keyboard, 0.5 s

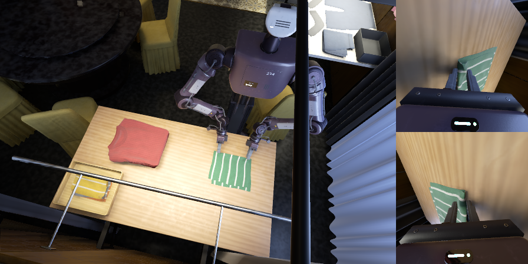R 201 1438 592, -7 74 -66, 16 67 73, 22. L 397 1438 549, -22 74 -64, -15 -67 -73, 22. Base. Camera 2265, 4 89 45, 100 -4 0

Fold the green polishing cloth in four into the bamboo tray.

R> d7 r13 w34 i3 l1 z14 L> d8 r12 w35 i3 l1 z14
